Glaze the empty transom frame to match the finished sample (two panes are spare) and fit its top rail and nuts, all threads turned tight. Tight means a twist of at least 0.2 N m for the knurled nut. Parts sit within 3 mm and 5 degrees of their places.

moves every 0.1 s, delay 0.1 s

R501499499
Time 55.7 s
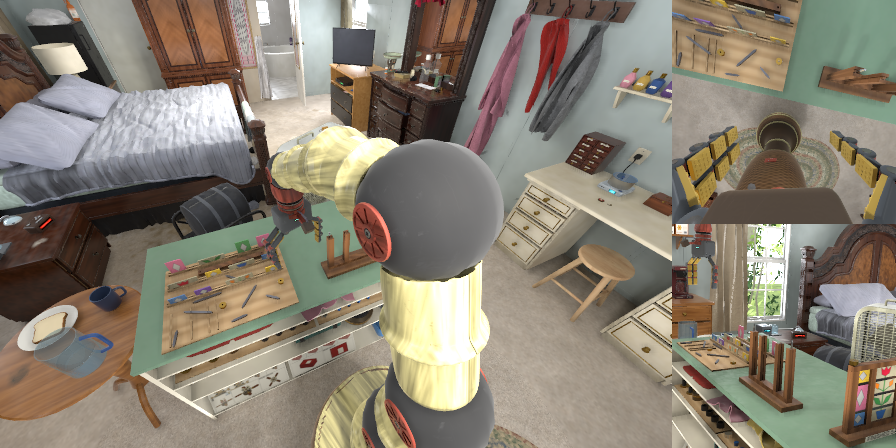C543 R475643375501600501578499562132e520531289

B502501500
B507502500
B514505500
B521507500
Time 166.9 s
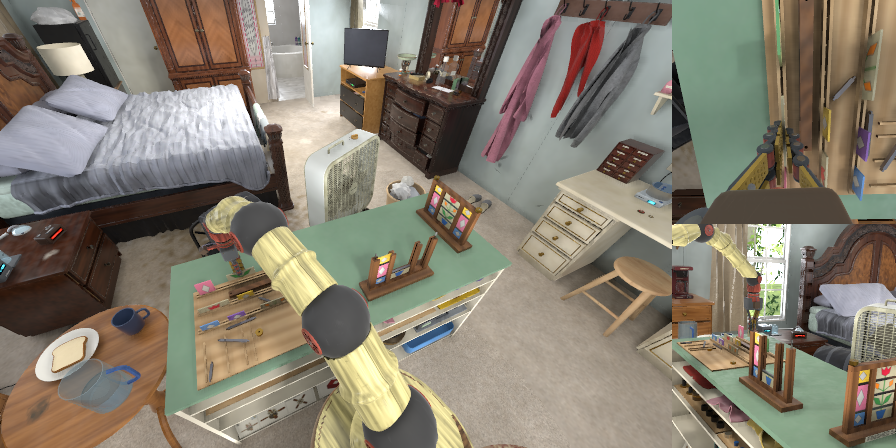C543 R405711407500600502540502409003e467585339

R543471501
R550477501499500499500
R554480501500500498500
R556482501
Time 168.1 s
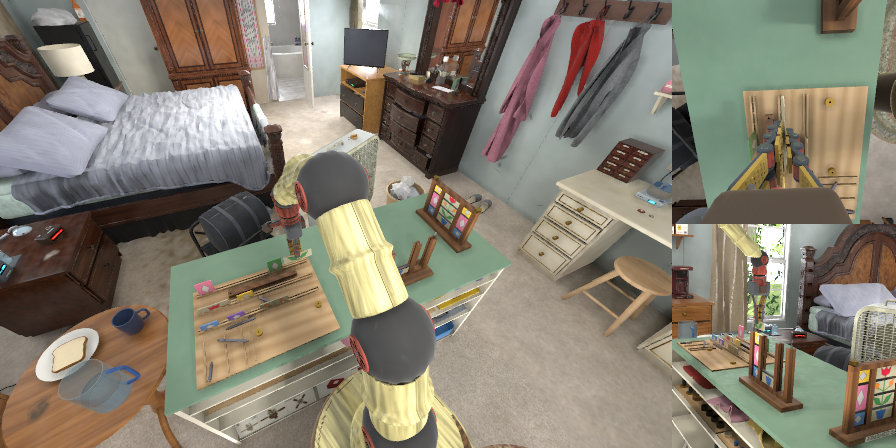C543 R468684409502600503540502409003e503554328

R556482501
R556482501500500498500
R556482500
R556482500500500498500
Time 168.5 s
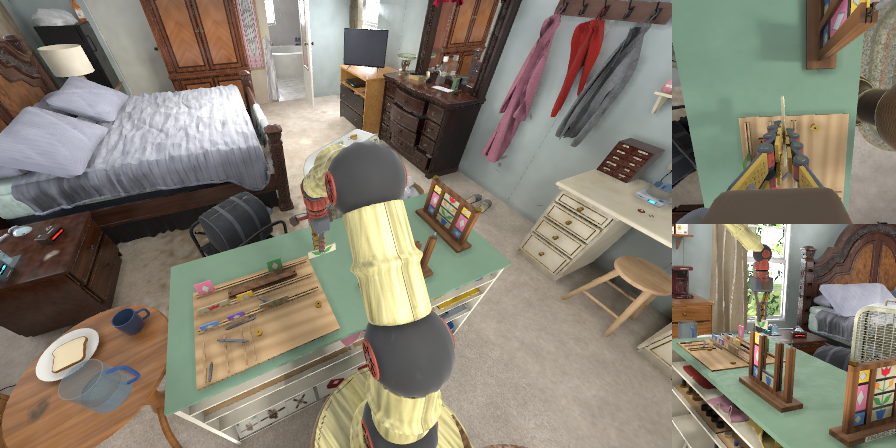C543 R491677409503600503540501408003e514548324

R556482501500500498500
R555482501
R555483501500500498500
R556485501
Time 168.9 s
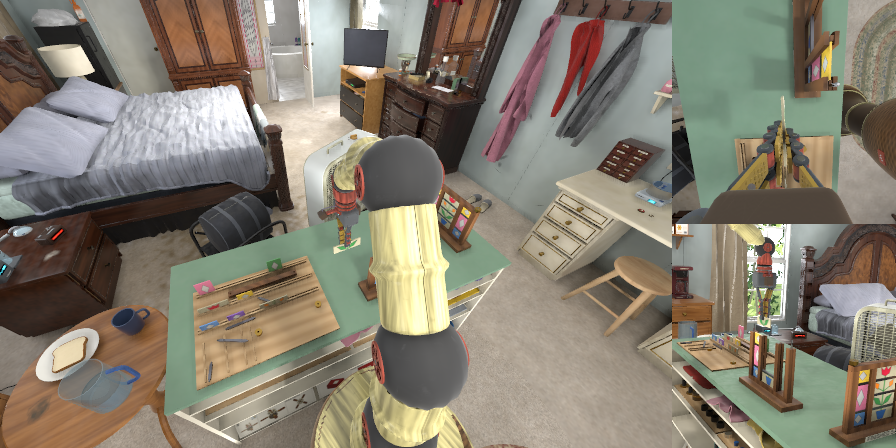C543 R515670410504600503540501408003e524544319

R556486501501500498500
R557489501
R557493500500500498500
R555498501500500498500
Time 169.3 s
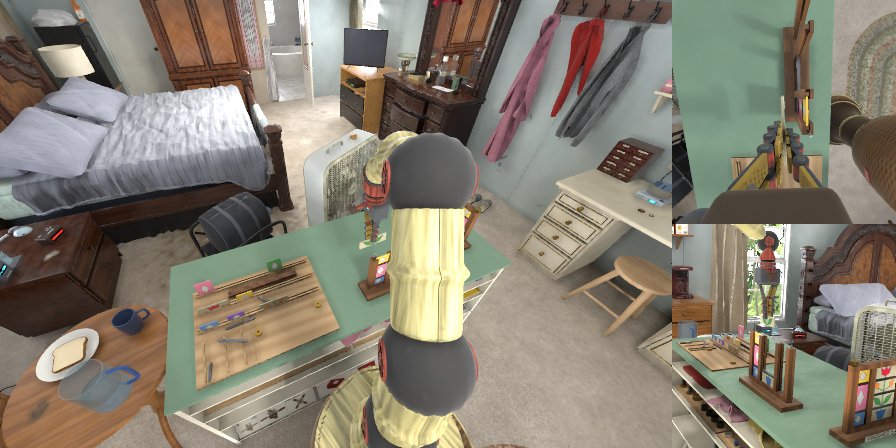C543 R539665410505600504540501408003e532542317

R552501501
R544502501
R535502500500500498500
R522503499
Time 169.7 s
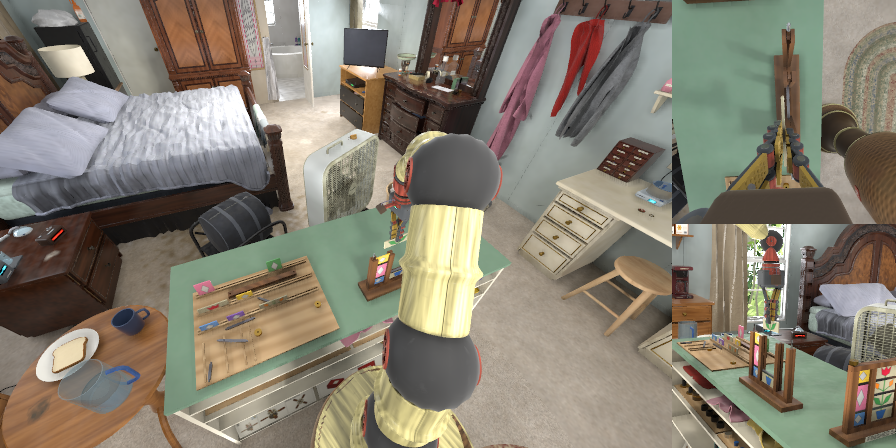C543 R560666411506600503540501408003e539544319

R512502499
R505500499501500499500
hold
hold
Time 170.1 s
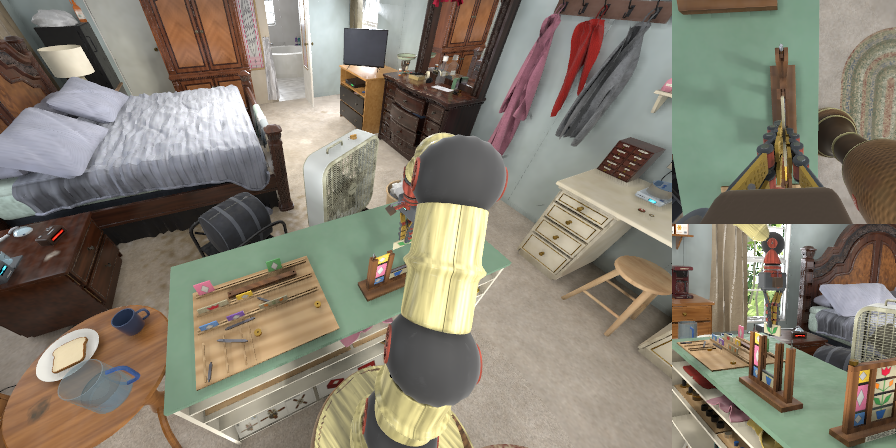C543 R567667411508600503540500408003e541544320

hold
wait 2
R499498497
hold
R499498498
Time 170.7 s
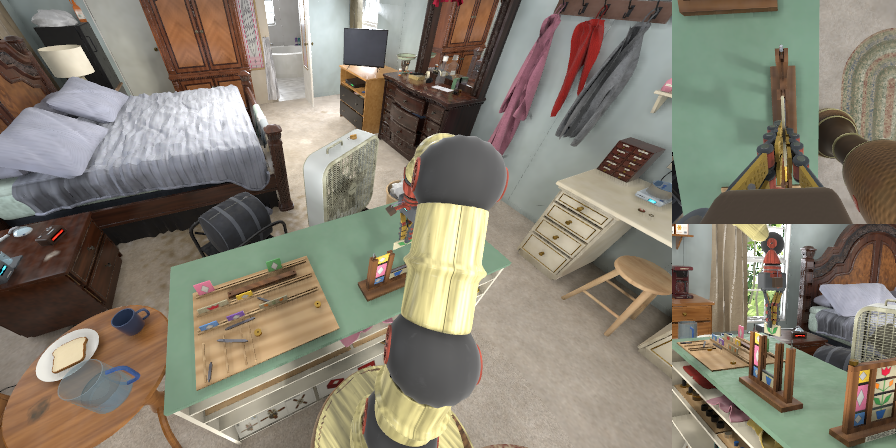C543 R567667411508600504540500408003e541544319

hold
hold
hold
hold
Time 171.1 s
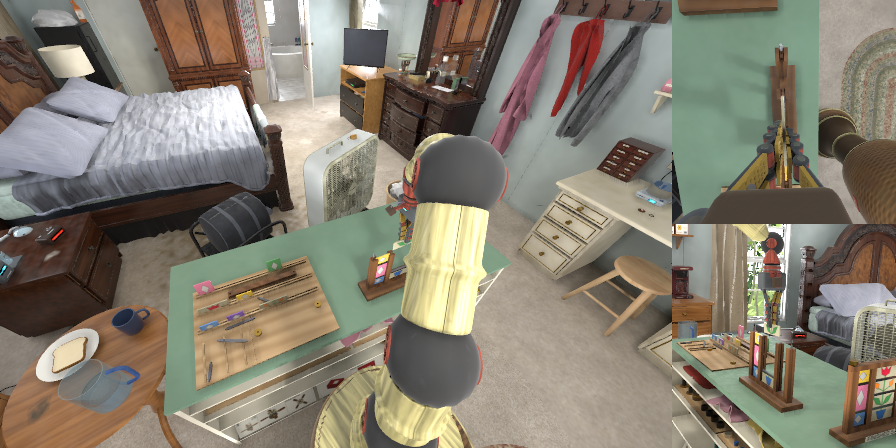C543 R567667411508600504540500408003e541544319

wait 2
R500504498
R500509498500501500500
R500510498
R500506498
R499502498
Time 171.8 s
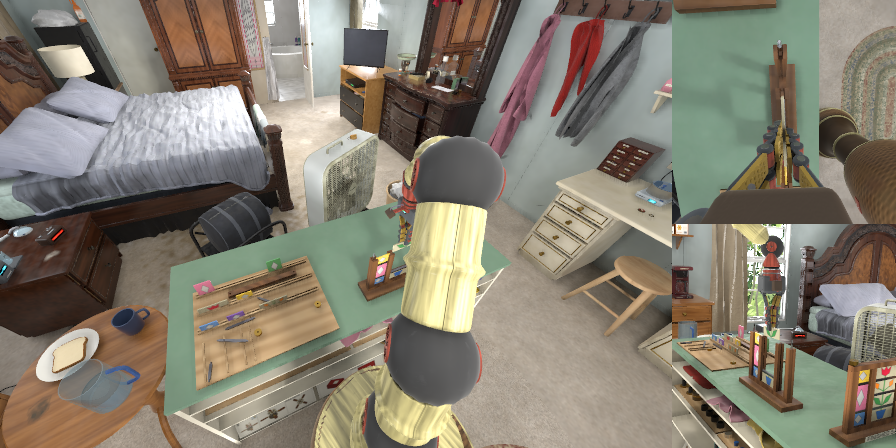C543 R567670411508600503539500408003e541545321

R498500497
R499500498500500502500
R500501499499500505500
R501502500498500506500
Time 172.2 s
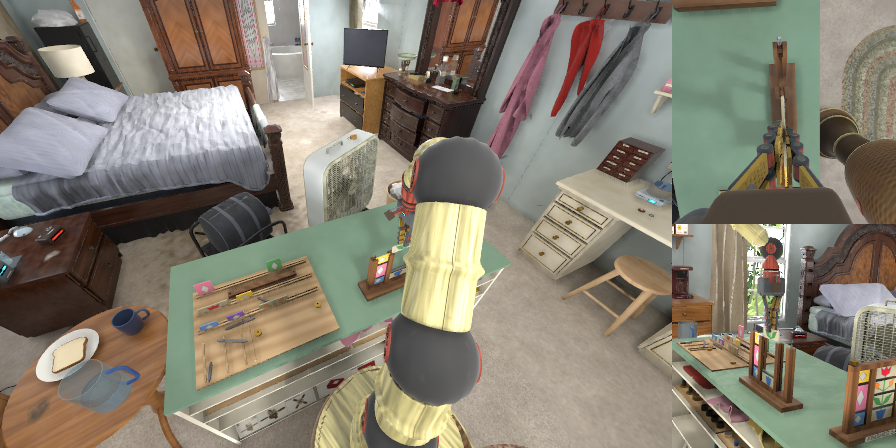C543 R566672411507600504539500408003e541546321

R501504500498500505500
R501509499
R501516498
R500525498
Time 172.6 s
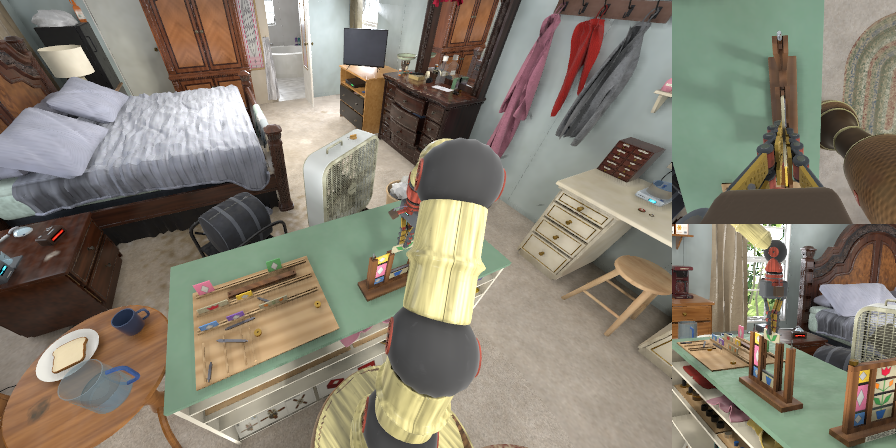C543 R567675411500600501539501408003e544548324

R500534499
R500540499
R501541499
R500535498
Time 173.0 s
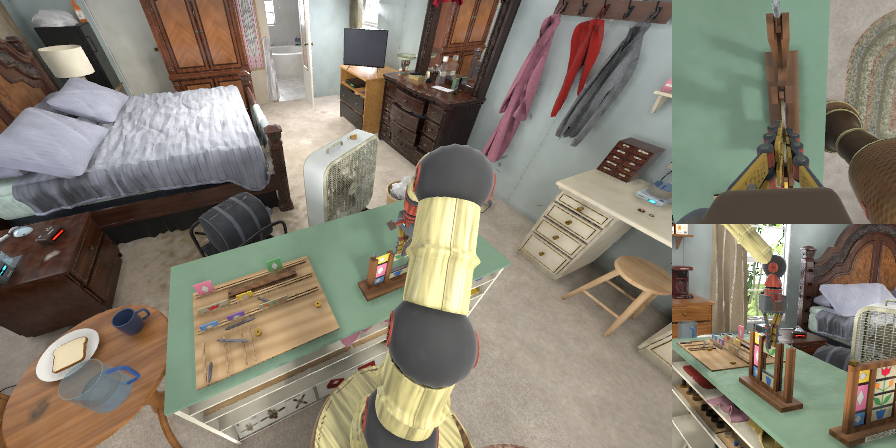C543 R567689411500600500539500408003e546554331

R500527498
R500519498
R500513498
R500506499
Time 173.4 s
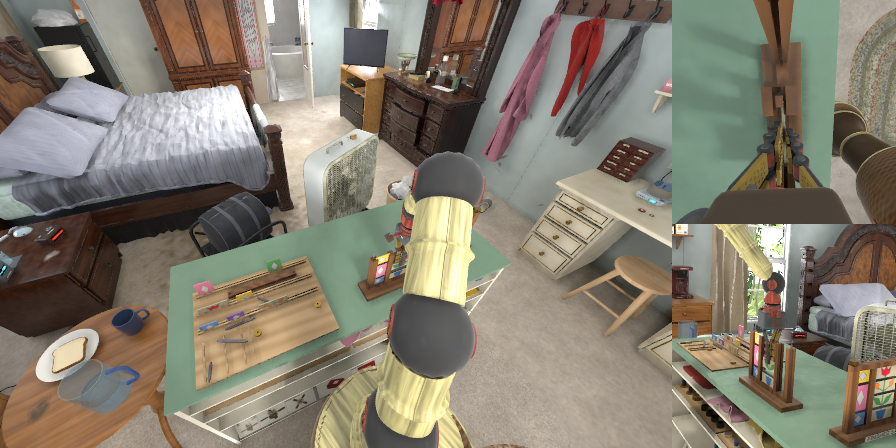C543 R567702411500600501539501408003e547559337

R500501499
hold
hold
R500498499500500500518
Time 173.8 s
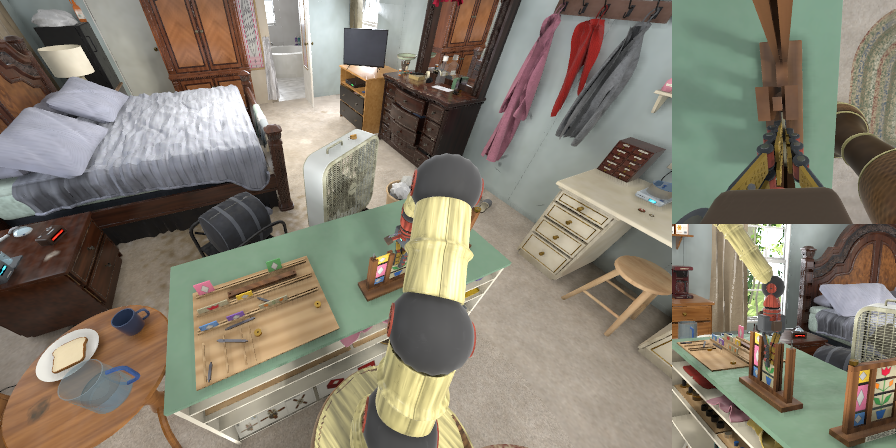C543 R567704411500600501539501408003e548560338

hold
hold
hold
hold
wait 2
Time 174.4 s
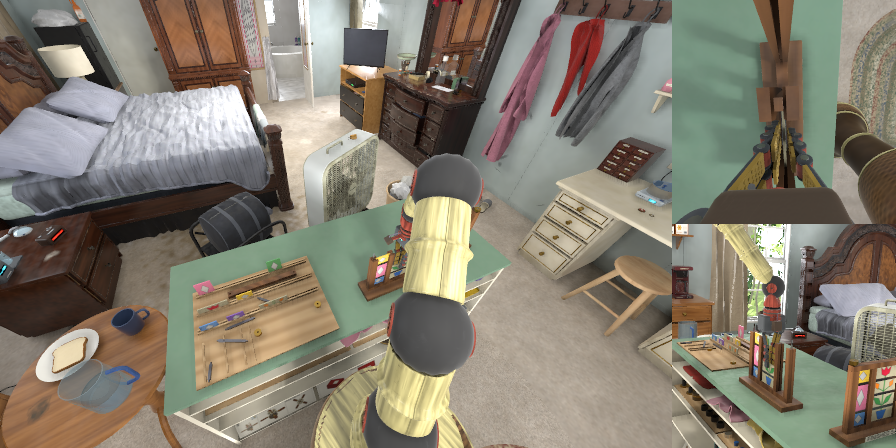C543 R567704411501600501539501408014e548561338

hold
hold
hold
R500493498
R500486498
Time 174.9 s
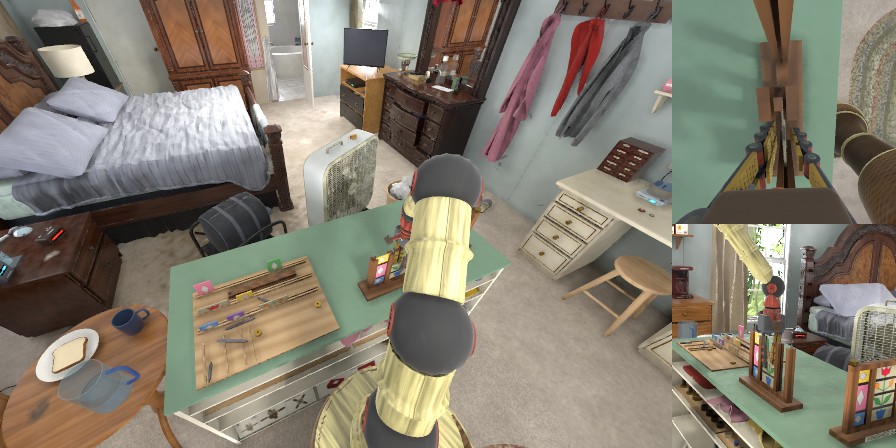C543 R567704411500600501539501408024e548561338

R500476499
R499467498
R499456498
R499448498
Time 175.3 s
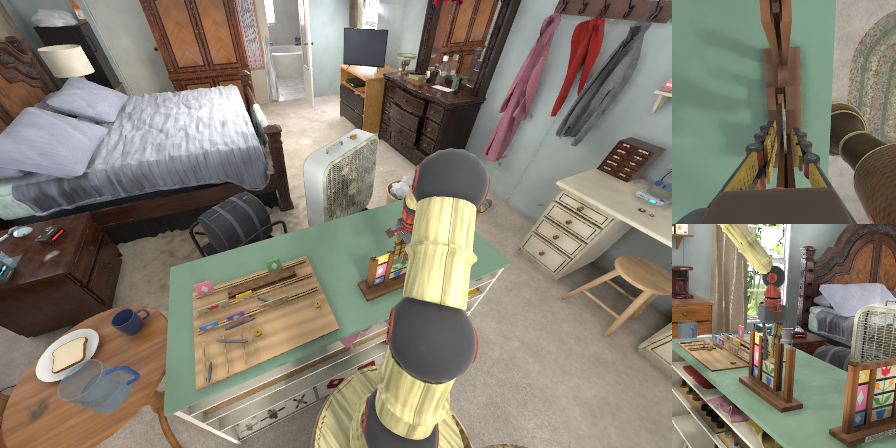C543 R567693411501600501539501408024e546556333

R500443499
R500442498
R500441498
R500441499
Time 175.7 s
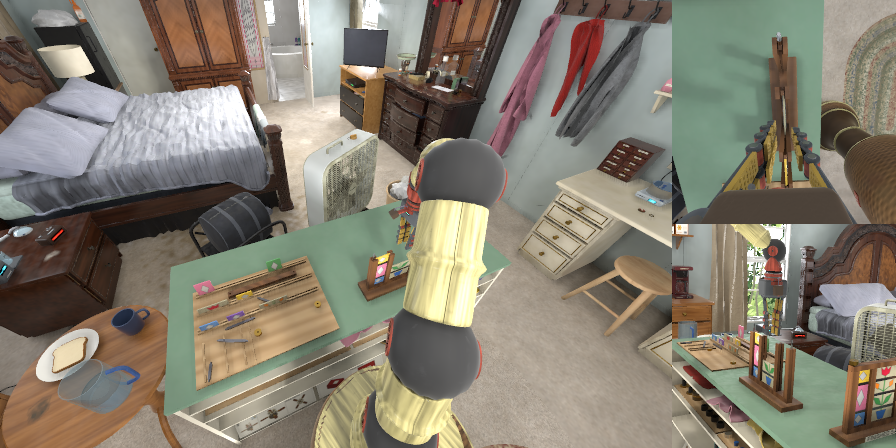C543 R567670411501600502539501408024e544547323

R499441499
R498444498
R493453496
R486465493499501500500
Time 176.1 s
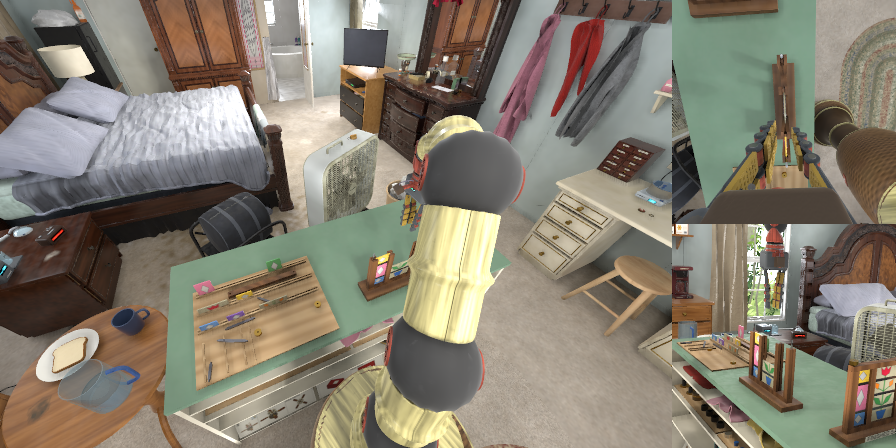C543 R567646411501600502539501408024e541541315

R477480489499502500500
R468494485499502500500
R461509482500503501500
R455518480500503501500
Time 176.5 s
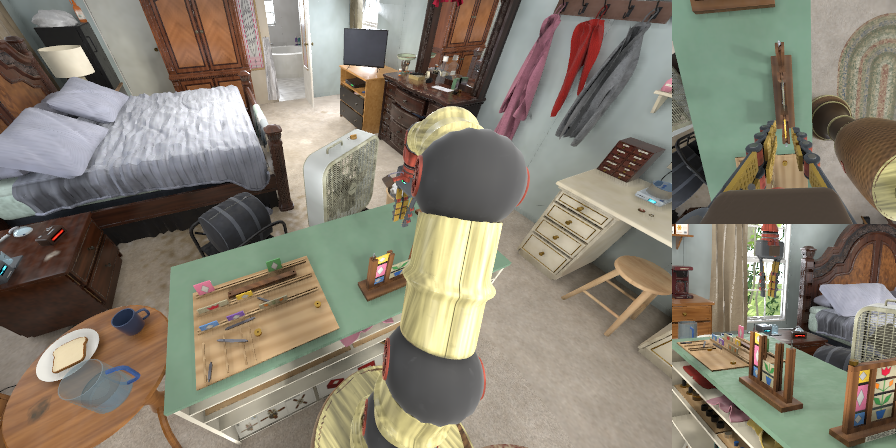C543 R556640406501600501537500407024e537537308

R453523478499503501500
R453523478500504500500
R453524479500504501500
R453523478500504501500
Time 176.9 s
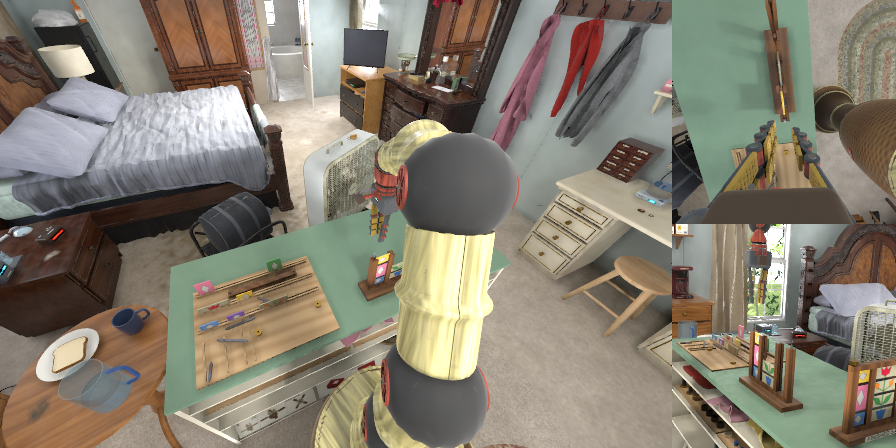C543 R536651398502600501532500405024e532536303

R453524478500504501500
R452523479500504501500e487499501
R452524479500503501500
R453524479500503501500
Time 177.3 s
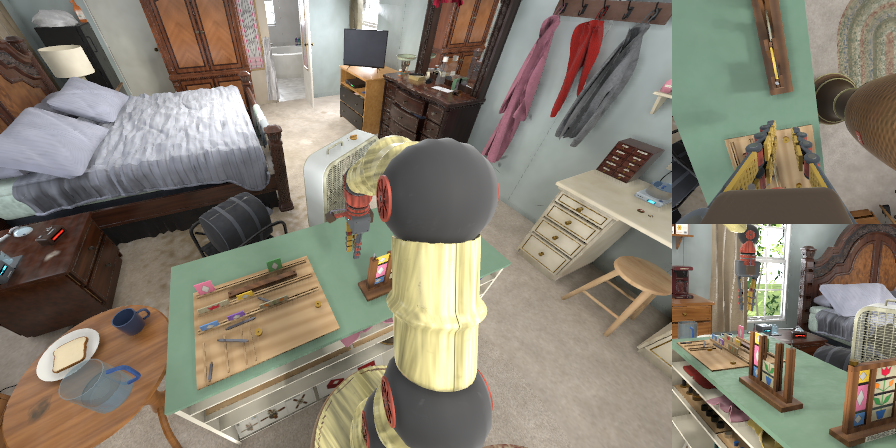C543 R516662390501600501526500404024e527537301

R453525478500504501500
R453523479500504501500
R453523479500504501500
R453523479500503502500
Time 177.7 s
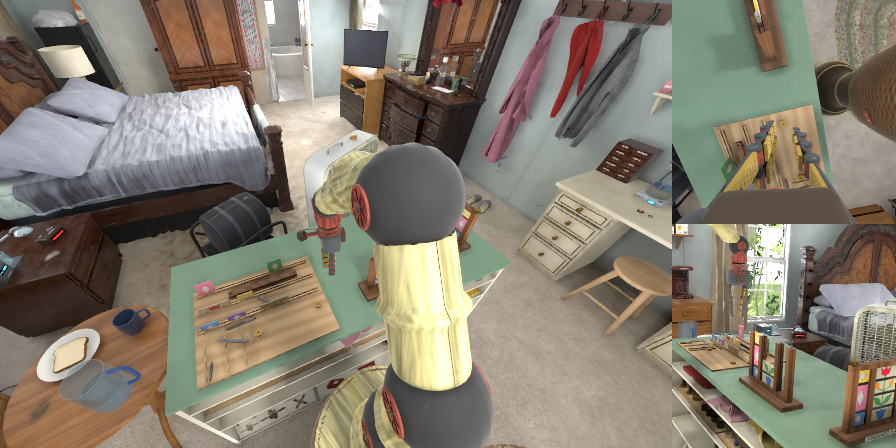C543 R495673382502600501521500402024e521538302

R453524480500503502500
R453524480500504501500
R453524480500504501500
R453524480500504502500
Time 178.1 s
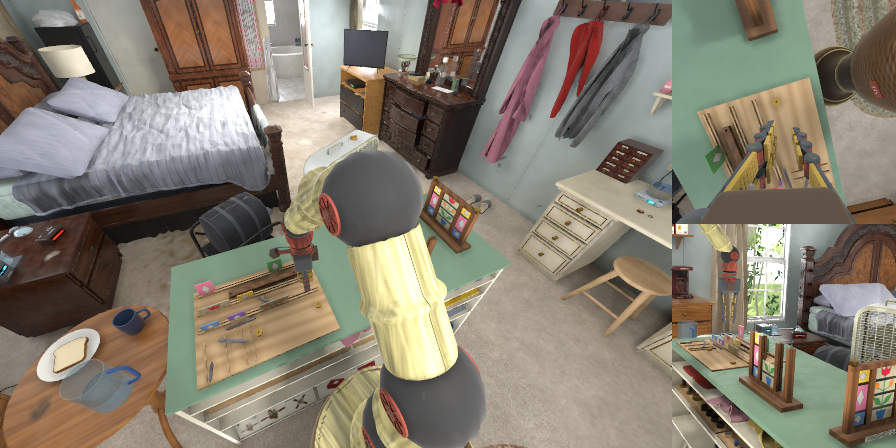C543 R475684373502600501516500401024e512541305

R453524480500504502500
R453524480500504501500
R453524480500503501500
R453524480500503502500
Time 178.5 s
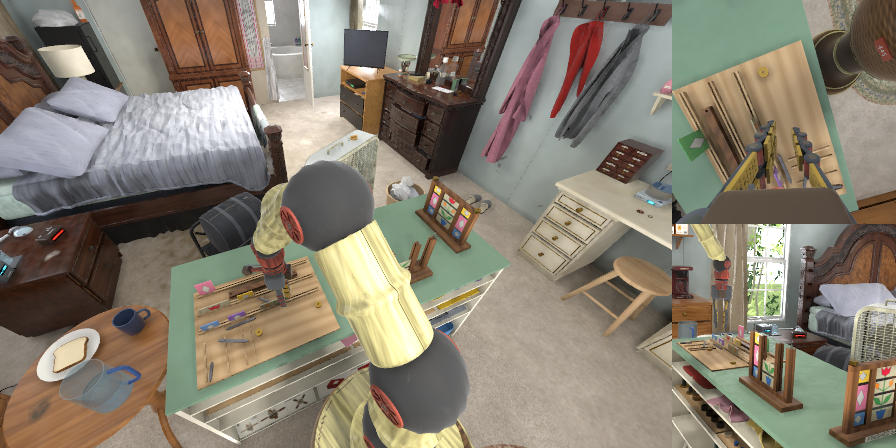C543 R455695365501600501510501401024e501547309

R453523481500504502500
R453524481500504501500
R453524481500503501500
R454524481500503502500
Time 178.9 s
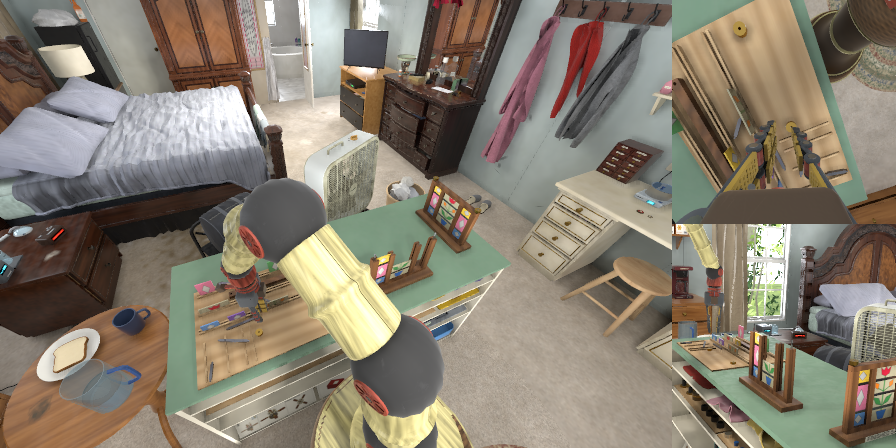C543 R435706356501600501505501400024e487554311

R455523482500504502500
R457522482500504502500
R462519485500503502500
R470515488500502501500
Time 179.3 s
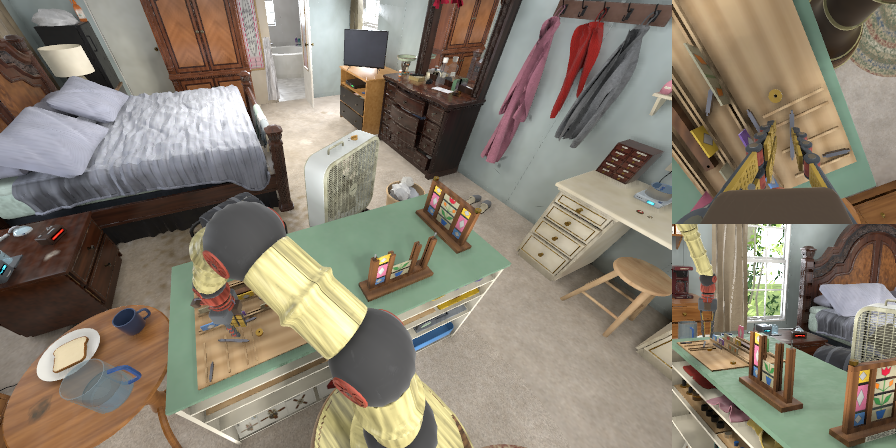C543 R416716348501600501500501400024e473563311

R480509492
R488505496500501502500
R495501498
R499499500
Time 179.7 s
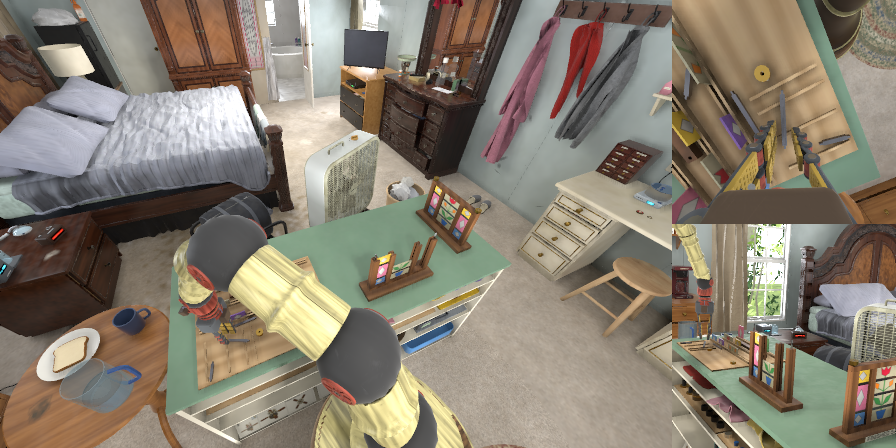C543 R408721345500600501498501400024e466569310

hold
hold
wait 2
R502498500
R503498501
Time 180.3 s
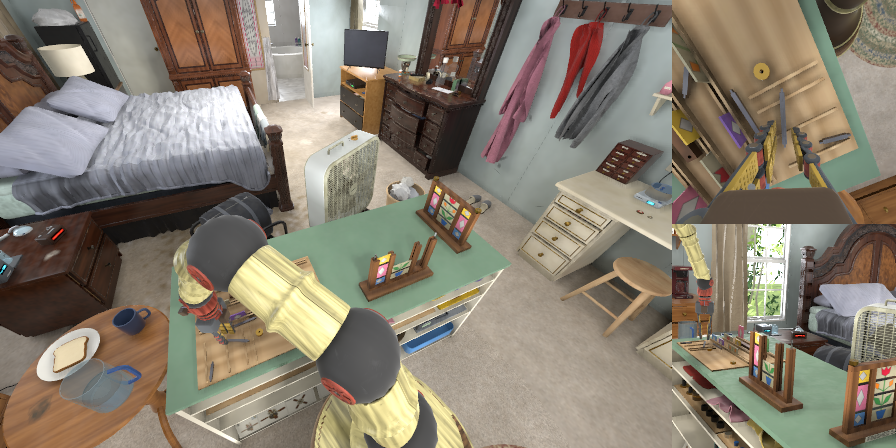C543 R408721345499600501498501400024e465569310

hold
hold
hold
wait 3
R506504500500500499500
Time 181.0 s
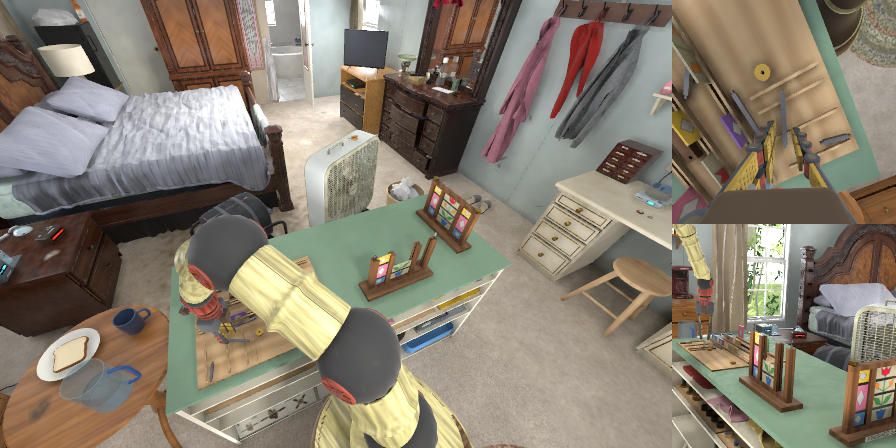C543 R408721346499600501498501400024e466569310

R510510499500499499500
R508515499
R504514500
R502509500
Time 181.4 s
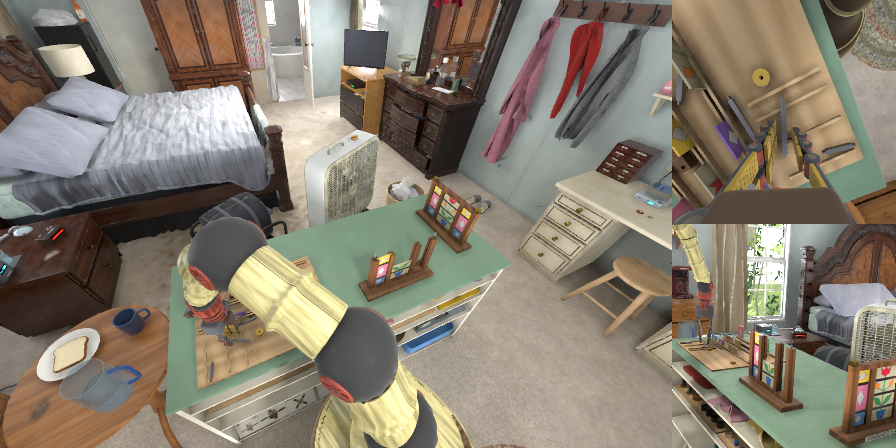C543 R410726345500600501499501400024e465571311

hold
hold
R501497499500500500476
hold
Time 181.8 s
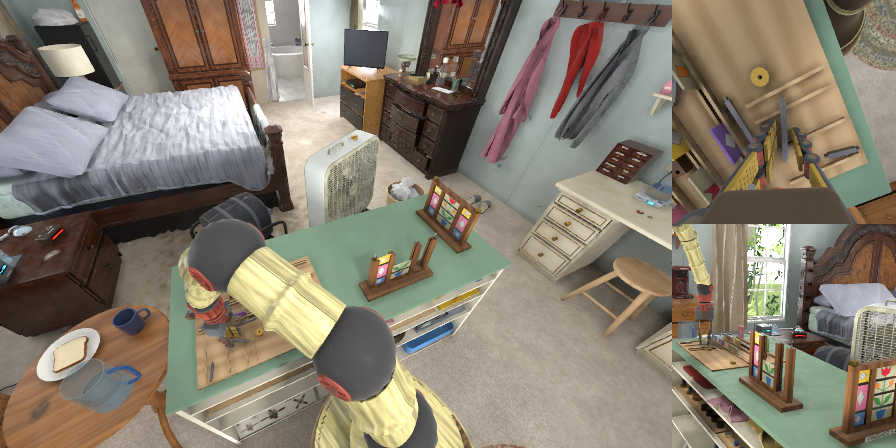C543 R410727345500600501499501400024e464573312

R501498500
hold
hold
hold
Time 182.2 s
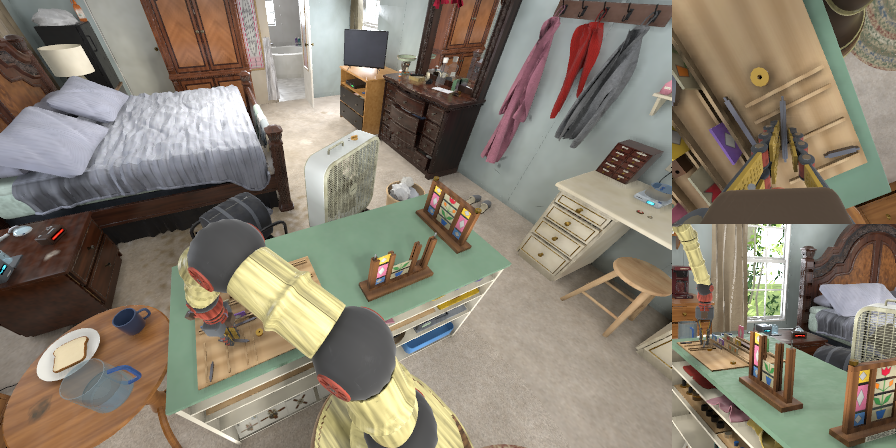C543 R410727345501600501499501400010e464573312

hold
hold
hold
hold
R502494500
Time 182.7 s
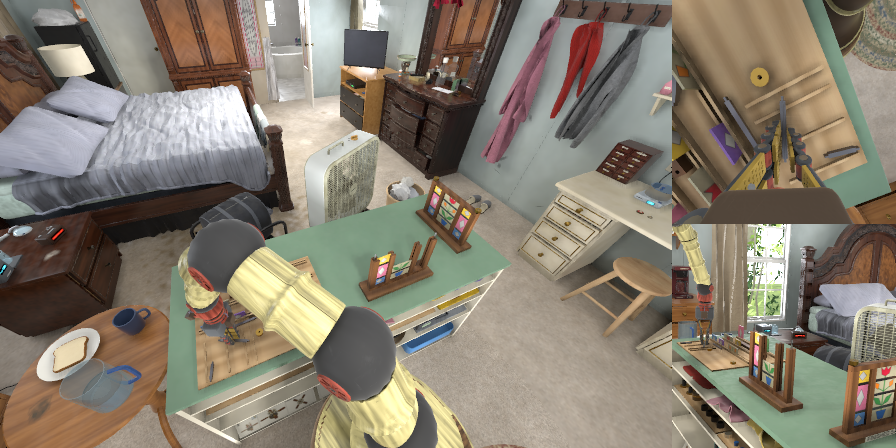C543 R410727345501600501499501400008e464573312

R503488500
R507481502
R514477505500499500500
R523472509500498500500
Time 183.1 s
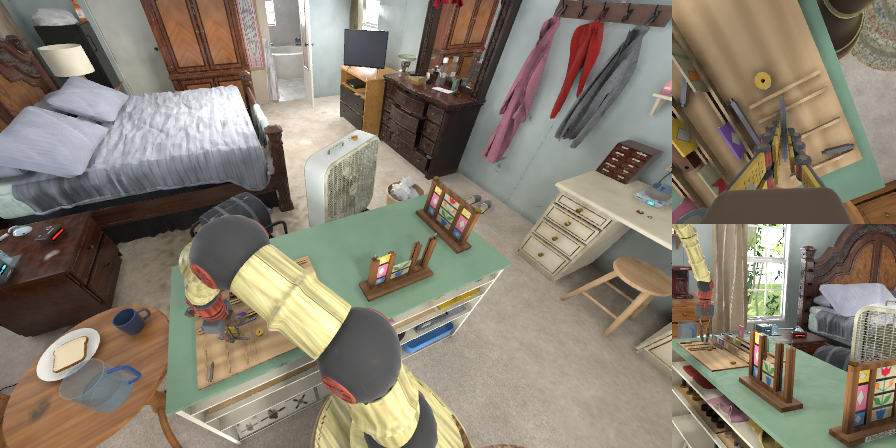C543 R412722346500600501499501400008e466570311

R530470512500498499500
R539471515499497499500
R545474517499497498500
R547476519500497498500
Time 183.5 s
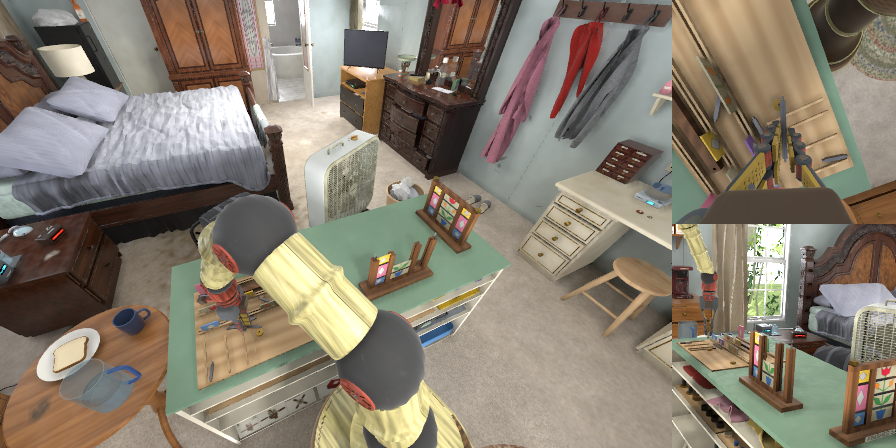C543 R426711352500600501503501400008e477560311

R547476520500496498500
R548476519500496499500
R549476519500496499500
R549477519500497498500
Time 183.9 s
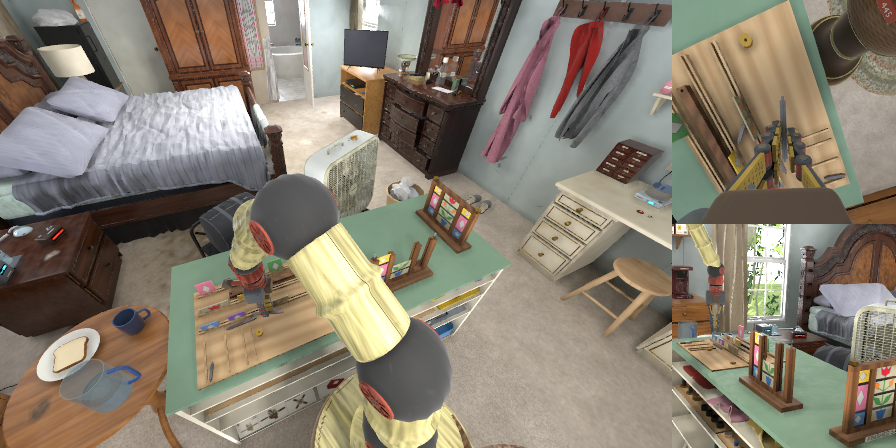C543 R445701360501600501508500400008e491552310

R548477520500497498500
R548476520500496498500
R548476520501496498500
R548476519501496498500
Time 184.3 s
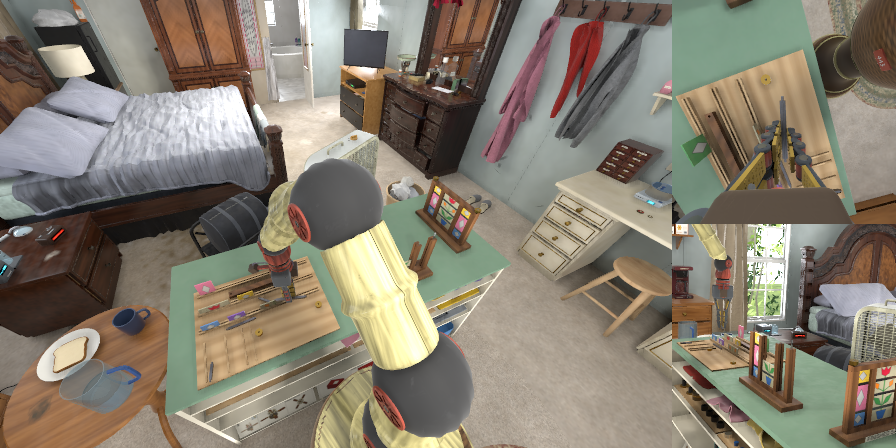C543 R465691368502600501513500401008e503546308

R548476519500496498500
R548476520500497498500
R548476520500497498500
R548476520500496498500
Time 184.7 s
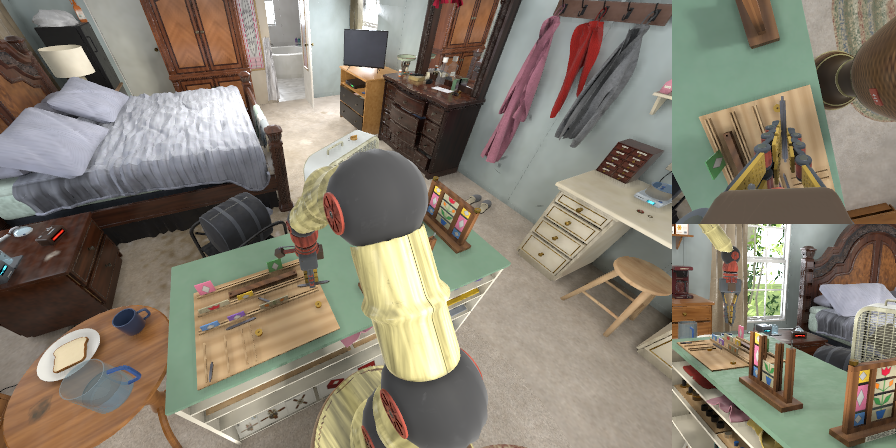C543 R484682376503600501518501402008e514541305

R547476520501496498500
R547476520501496498500
R547476520500496498500
R548479520500497498500
